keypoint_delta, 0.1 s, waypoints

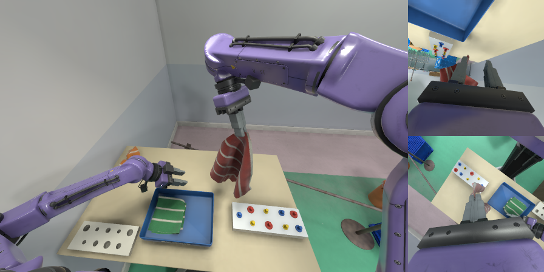R 110 273 301, 33 86 -38, -75 -1 -66, 2. L -95 551 304, 69 69 22, -28 -2 96, 39. Base. Head 3 44. Camera 1537, 0 70 72, 100 0 0

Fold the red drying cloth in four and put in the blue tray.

R516511517503494493510494499 L512502492507486511512486513 B500500499 E503501
